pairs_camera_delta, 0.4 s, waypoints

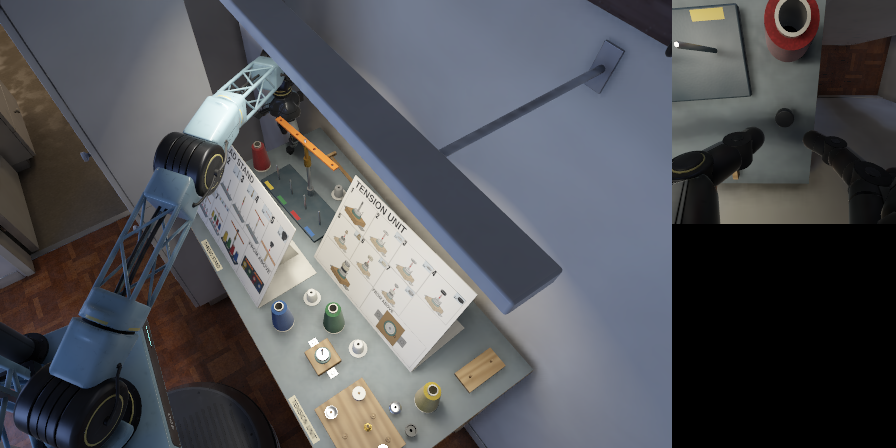R -156 -292 1489, 2 55 84, -50 -72 48, 42, tips 0 -34 176, 30 124 157, 0 31 178, -30 122 159. Base. Camera 1982, -2 -55 -83

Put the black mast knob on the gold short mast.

position x=+0 y=+25 z=+37 rotation rx=+0.0 ry=-0.2 rz=-0.5 grip=+1 thumb thumb_x=+0 thumb_y=+0 thumb_z=+0 index index_x=+0 index_y=+0 index_z=+1 middle middle_x=+0 middle_y=+0 middle_z=+0 ring ring_x=+0 ring_y=+4 ring_z=-3 | base forward=+0 left=+0 turn_left=+0.0
